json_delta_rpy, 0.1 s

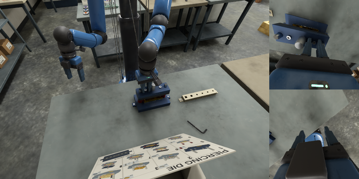R 431 -417 151, 18 -10 -98, -50 -87 0, 70. L 592 -66 131, 1 0 -100, 5 -100 0, 21. Base. Camera 996 -209 645, -62 13 -77, 24 97 -3

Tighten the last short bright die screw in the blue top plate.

{"left": {"grip": 0.28}}
